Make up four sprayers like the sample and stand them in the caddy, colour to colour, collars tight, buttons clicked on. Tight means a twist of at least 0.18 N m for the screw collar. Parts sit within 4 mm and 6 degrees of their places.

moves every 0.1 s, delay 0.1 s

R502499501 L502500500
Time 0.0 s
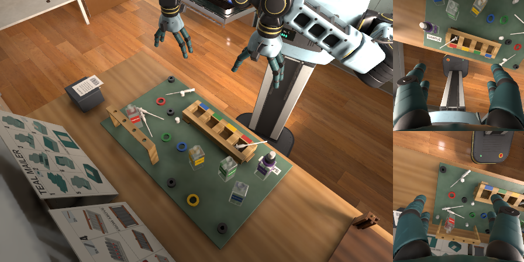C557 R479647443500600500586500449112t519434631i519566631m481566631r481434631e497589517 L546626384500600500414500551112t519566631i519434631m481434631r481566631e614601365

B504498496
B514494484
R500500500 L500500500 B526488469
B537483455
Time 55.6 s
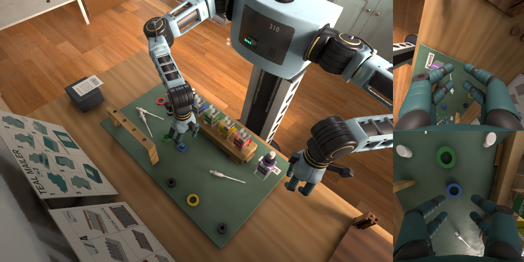C557 R488696371502600500571499571044t519469631i519530631m481530631r481470631e467636445 L570660313500600500465500406016t519517631i519484631m481484631r481517631e643615336

R493511502
hold
hold
hold
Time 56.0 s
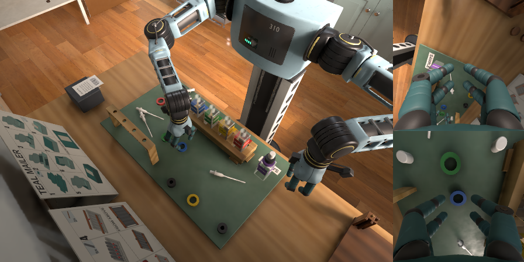C557 R487699372500600500571500571044t519469631i519530631m481530631r481470631e468637446 L570660313500600500465500406016t519517631i519484631m481484631r481517631e643615336

hold
R501509501
R501518500
R501526500499500500500
R501527500
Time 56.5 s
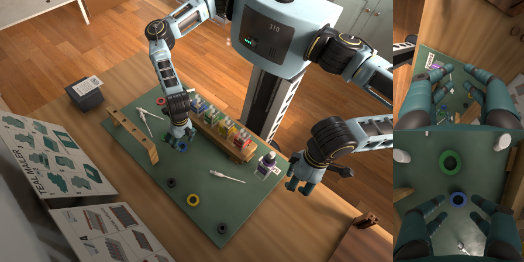C557 R487703371500600501571500571044t519469631i519530631m481530631r481470631e469639445 L570660313500600500465500406016t519517631i519484631m481484631r481517631e642615336

R500522501
R501516501
hold
R500504501
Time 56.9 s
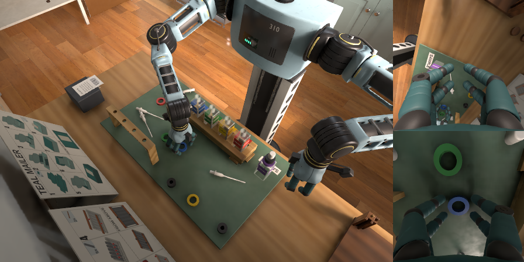C557 R487710371500600500571500571044t519469631i519530631m481530631r481470631e470641445 L570660313500600500465500406016t519517631i519484631m481484631r481517631e642615336

hold
Rt500506500i500494500m500494500r500506500
Rt500512500i500488500m500488500r500512500
Rt500512500m500488500r500512500
Rt500509500i500491500r500508500
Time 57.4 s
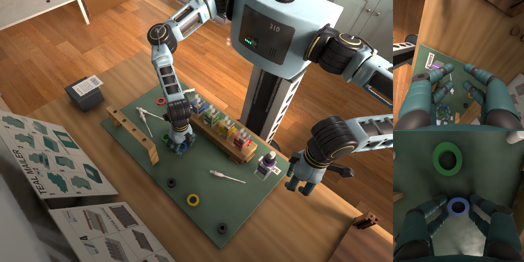C557 R487710371500600500571500571031t519477631i519524631m481524631r481477631e470641445 L570660313500600500465500406016t519517631i519484631m481484631r481517631e642615336

Rt500504499i500494499m500494499r500506499
Rt500506497i500489496m500490496r500510496
Rt500507497i500486495m500487495r500513495
hold
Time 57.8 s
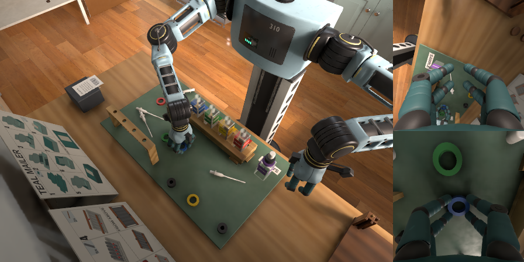C557 R487710371500600500571500571021t519482630i519519631m481518630r481483630e470641445 L570660313500600500465500406016t519517631i519484631m481484631r481517631e642615336

Ri500490497m500491497r500509497
R500495502
R500486502
R502472507498499499500
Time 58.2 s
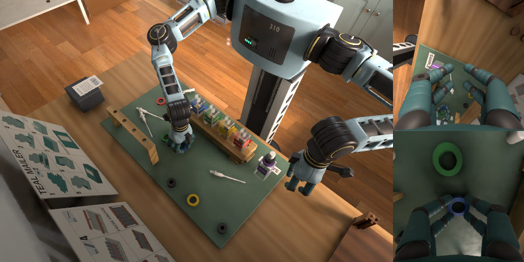C557 R487709371500600500571500571020t519482630i519518630m481517630r481483630e469641445 L570660313500600500465500406016t519517631i519484631m481484631r481517631e642615336

R505458515497497497500
R509448527495495494500
R513442538493492492500
R515442547492490490500
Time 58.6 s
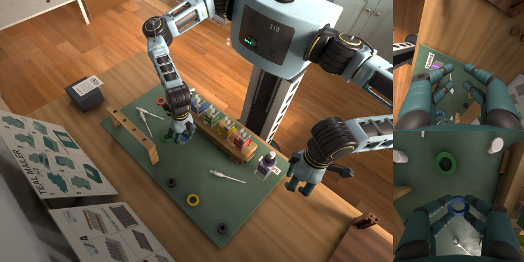C557 R489694377504600494568501574020t519482630i519518630m481517630r481483630e463636453 L570660313500600500465500406016t519517631i519484631m481484631r481517631e643615336

R517444553491489488500
R519448558491489487500
R520452561492489487500
R521461561493490489500
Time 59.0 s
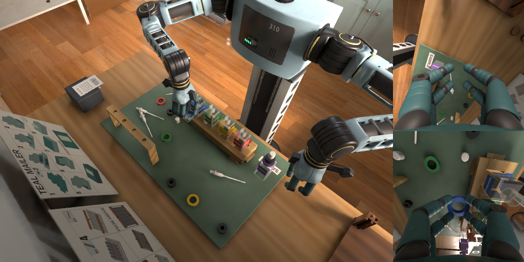C557 R495677394518597485559502581020t519482630i519518630m481517630r481483630e457632473 L570660313500600500465500406016t519517631i519484631m481484631r481517631e643615336

R520473558495491490500
R517488548497493492500
R512502534499495494500
R507509520500496496500
